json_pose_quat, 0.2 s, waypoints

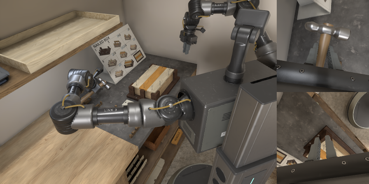R 560 -86 1002, 8 6 -99, -99 -11 -9, 14. L 557 494 901, 64 -24 -73, -73 -48 -49, 24. Base. Camera -435 490 1589, 76 -19 -62, -30 -95 -9
{"right": {"position": [0.560, -0.086, 1.002], "rotation": [0.052, -0.746, 0.663, -0.009], "gripper": 0.014}, "left": {"position": [0.557, 0.494, 0.901], "rotation": [0.079, -0.781, 0.503, -0.362], "gripper": 0.024}, "base": [0.000, 0.000, 0.000]}

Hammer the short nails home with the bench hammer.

{"right": {"position": [0.560, -0.087, 1.001], "rotation": [0.050, -0.745, 0.665, -0.007]}, "left": {"position": [0.551, 0.492, 0.903], "rotation": [0.090, -0.771, 0.508, -0.374], "gripper": 0.000}}
